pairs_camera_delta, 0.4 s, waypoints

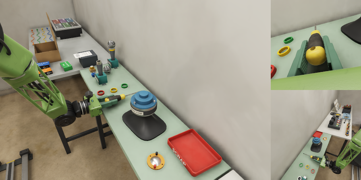R -95 42 824, 88 -24 40, 47 50 -73, 32. Base. Camera 530, -2 -82 -57

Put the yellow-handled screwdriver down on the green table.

position x=+0 y=+11 z=+8 rotation rx=+0.0 ry=+0.1 rz=+0.1 grip=-32 | base forward=+0 left=+0 turn_left=+0.0
